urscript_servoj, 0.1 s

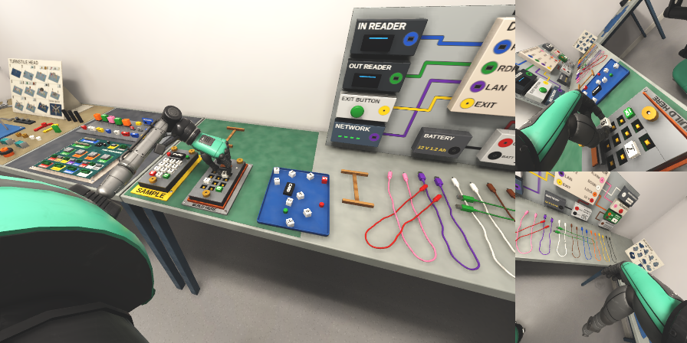R joints 118 106 -67 134 -89 103 -137, 289 -398 362, -1 1 -100, 94 -34 -1, 96, tips 15 -12 123, 21 106 124, 4 106 125, -13 107 122, -28 104 102. L joints 26 52 1 68 95 -92 -90, 475 435 67, 18 -15 -97, -24 95 -19, 5, tips 15 -33 124, 15 -61 125, 7 -45 62, -10 -43 55, -22 -42 51. Torso joints 321. Base. Camera 96 47 506, 64 43 -64, 54 -84 -3
servoj([2.0578, 1.8548, -1.1722, 2.3349, -1.5521, 1.7967, -2.3888]) # right
rq_move(0) # right
set_thumb([0.015, -0.012, 0.123]) # right
set_index([0.021, 0.106, 0.124]) # right
set_middle([0.004, 0.106, 0.125]) # right
set_ring([-0.013, 0.107, 0.122]) # right
set_little([-0.028, 0.104, 0.102]) # right
servoj([0.4566, 0.8997, 0.0099, 1.1942, 1.6599, -1.6122, -1.5736]) # left
rq_move(242) # left
set_thumb([0.015, -0.033, 0.124]) # left
set_index([0.015, -0.061, 0.125]) # left
set_middle([0.007, -0.045, 0.062]) # left
set_ring([-0.010, -0.043, 0.055]) # left
set_little([-0.022, -0.042, 0.051]) # left
set_torso([0.321])
set_base([0.000, 0.000, 0.0000])

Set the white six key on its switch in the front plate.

servoj([0.4544, 0.8953, 0.0081, 1.1874, 1.6567, -1.6080, -1.5822]) # left
rq_move(255) # left
set_thumb([0.017, -0.045, 0.120]) # left
set_index([0.017, -0.050, 0.121]) # left
set_ring([-0.010, -0.044, 0.055]) # left
set_little([-0.021, -0.041, 0.051]) # left
set_base([0.000, 0.000, -0.0006])
